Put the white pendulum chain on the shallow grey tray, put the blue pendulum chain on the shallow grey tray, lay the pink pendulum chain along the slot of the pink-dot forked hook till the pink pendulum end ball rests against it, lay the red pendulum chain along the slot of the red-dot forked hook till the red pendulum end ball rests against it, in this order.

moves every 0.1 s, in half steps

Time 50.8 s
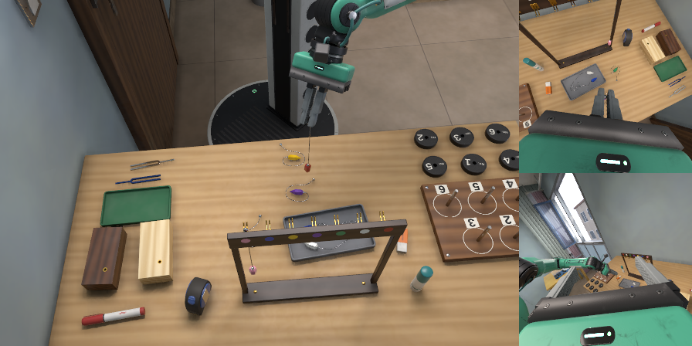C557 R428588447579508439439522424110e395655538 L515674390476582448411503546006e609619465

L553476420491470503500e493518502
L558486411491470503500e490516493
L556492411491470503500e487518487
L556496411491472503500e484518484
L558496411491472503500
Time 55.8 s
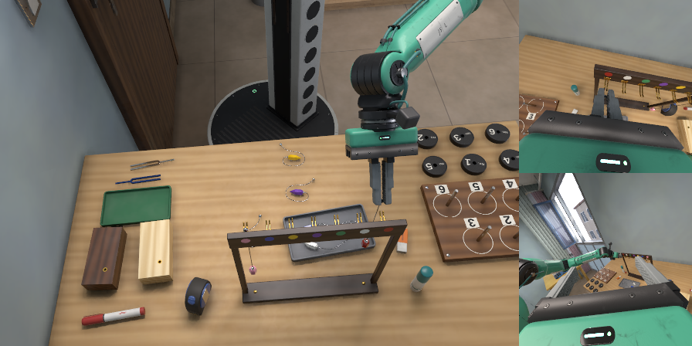C557 R428588447579508439439522424110e395655538 L543672344505571429400500494006e599628455

L497498491
L498498487
L499498485
L500498485
L500500485
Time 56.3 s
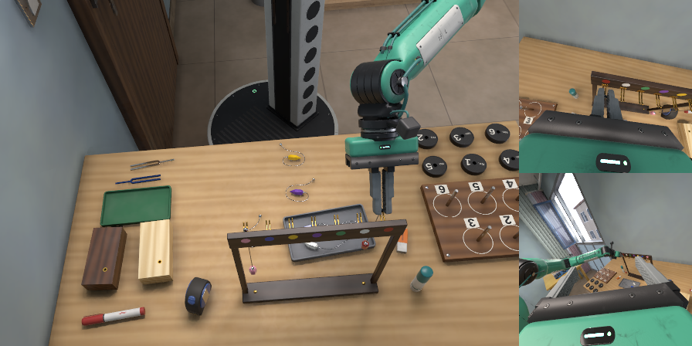C557 R428588447579508439439522424110e395655538 L543672339505571429400500494006e598627452

L500500487
L501502490
L502504494
L503502499
L503500503
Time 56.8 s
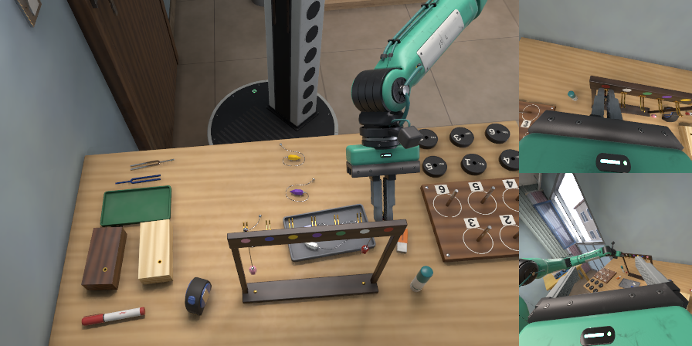C557 R428588447579508439439522424110e395655538 L543673336505571429400500494006e597627450

L501500503500500500512
hold
hold
hold
hold
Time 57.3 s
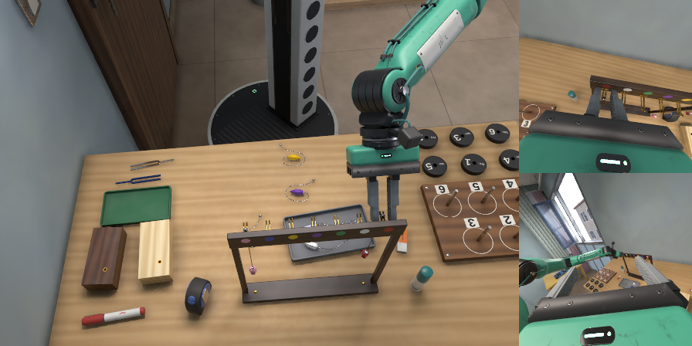C557 R428588447579508439439522424110e395655538 L543674336505571430400500494018e597627450

hold
hold
hold
hold
L501496504
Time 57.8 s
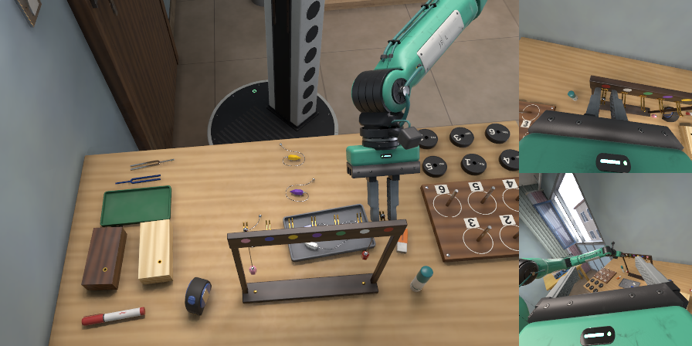C557 R428587447579508439439522424110e395655538 L543674336505571429400500494018e597627450

hold
hold
L499492508
L499486516
L500478532
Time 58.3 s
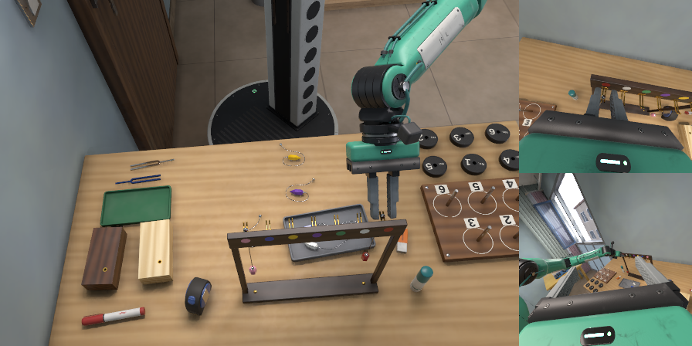C557 R428588447579508439439522424110e395655538 L543672338505571430400500494018e597626451

L499472548
L498468566502500501500
L498466579506500502540
L497464587510500501540e519502544
L496466589513500500540e518502542
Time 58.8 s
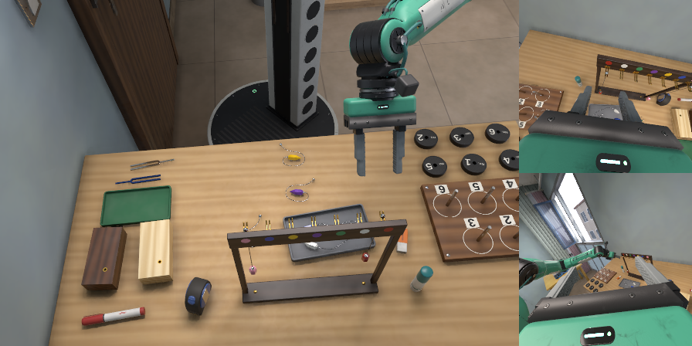C557 R428587447579508439439522424110e395655538 L542664357504574433400500494063e603627461

L496472578513500500528
L497478562511500499500
L498486539506500500500
L499492523504500501500
hold
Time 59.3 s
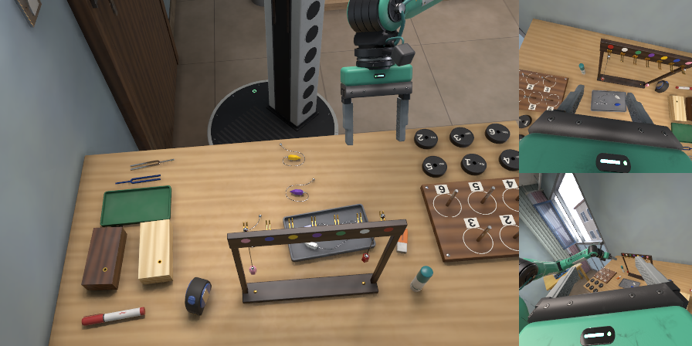C557 R428588447579508439439522424110e395655538 L541660369503579438400500494080e606626468

hold
hold
hold
hold
hold
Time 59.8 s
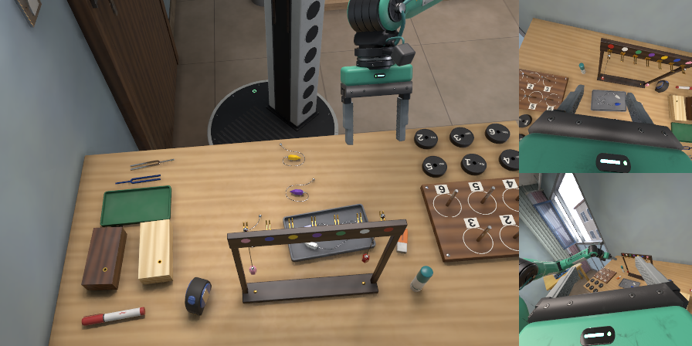C557 R428588447579508439439522424110e395655538 L541660369503579438400500494080e606626468

hold
hold
hold
hold
hold
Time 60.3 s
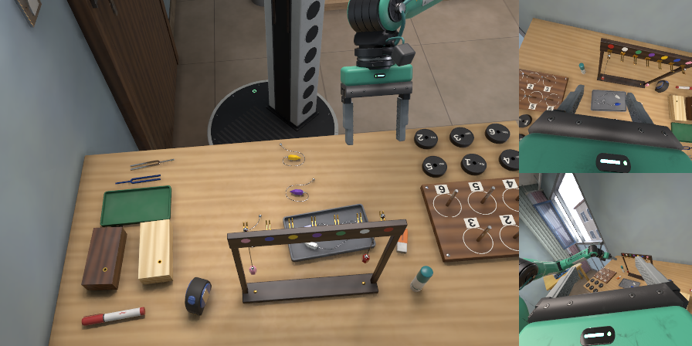C557 R428588447579508439439522424110e395655538 L541660369503579438400500494080e606626468

hold
hold
hold
hold
hold
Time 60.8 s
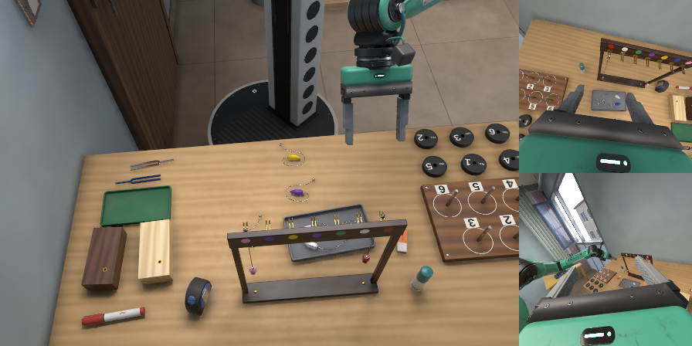C557 R428588447579508439439522424110e395655538 L541660369503579438400500494080e606626468

hold
hold
hold
hold
hold
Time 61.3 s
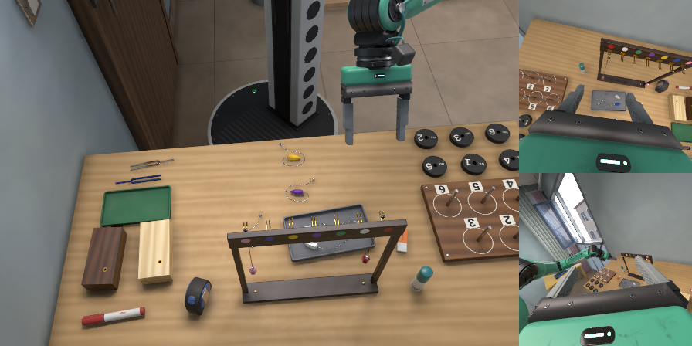C557 R428588447579508439439522424110e395655538 L541660369503579438400500494080e606626468

hold
hold
hold
hold
hold
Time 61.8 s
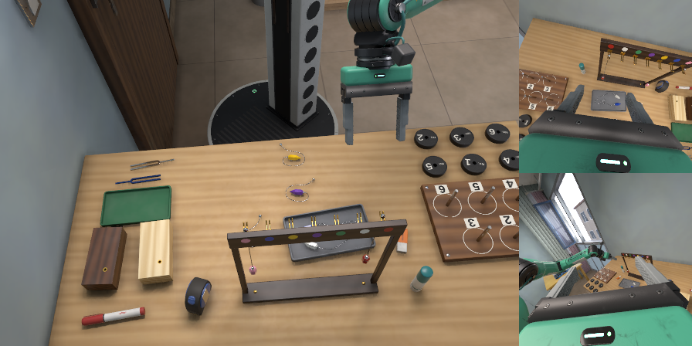C557 R428588447579508439439522424110e395655538 L541660369503579438400500494080e606626468

hold
hold
hold
hold
hold
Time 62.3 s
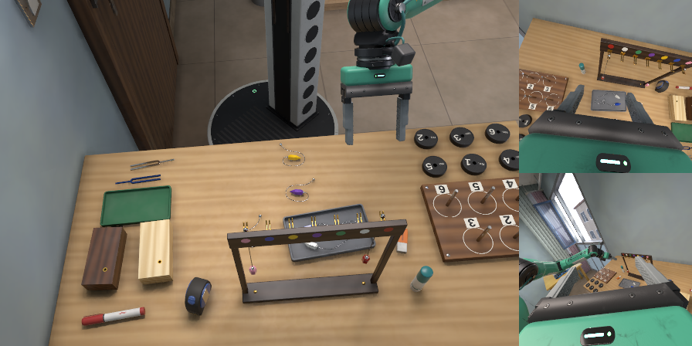C557 R428588447579508439439522424110e395655538 L541660369503579438400500494080e606626468

hold
hold
hold
hold
hold
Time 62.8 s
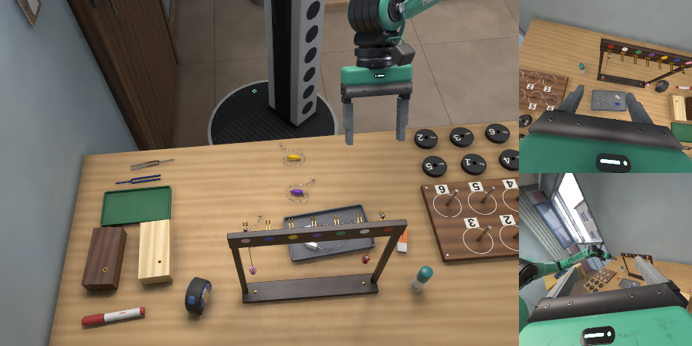C557 R428588447579508439439522424110e395655538 L541660369503579438400500494080e606626468

hold
hold
hold
hold
hold
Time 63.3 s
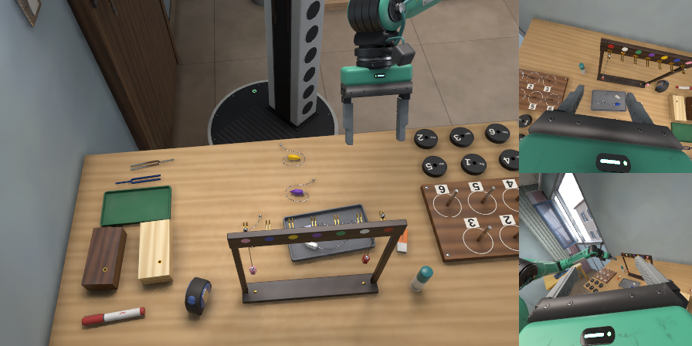C557 R428588447579508439439522424110e395655538 L541660369503579438400500494080e606626468

hold
hold
hold
hold
hold
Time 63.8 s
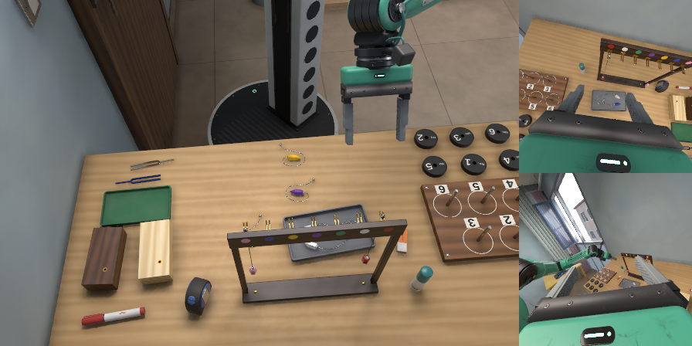C557 R428588447579508439439522424110e395655538 L541660369503579438400500494080e606626468

hold
hold
hold
hold
hold
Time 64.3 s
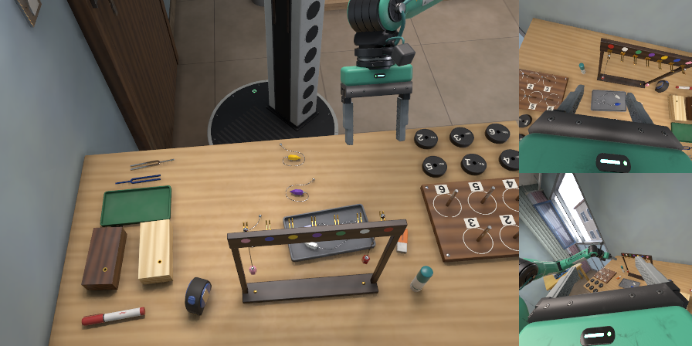C557 R428588447579508439439522424110e395655538 L541660369503579438400500494080e606626468

hold
hold
hold
hold
hold
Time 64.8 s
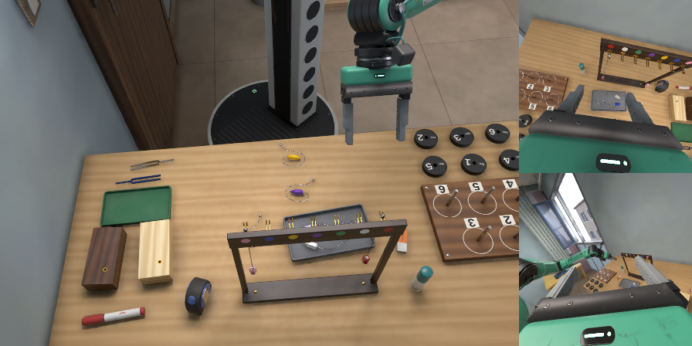C557 R428588447579508439439522424110e395655538 L541660369503579438400500494080e606626468

hold
hold
hold
hold
hold
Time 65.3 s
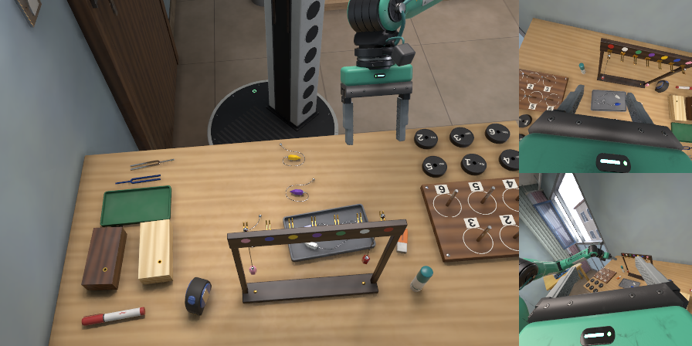C557 R428588447579508439439522424110e395655538 L541660369503579438400500494080e606626468

done
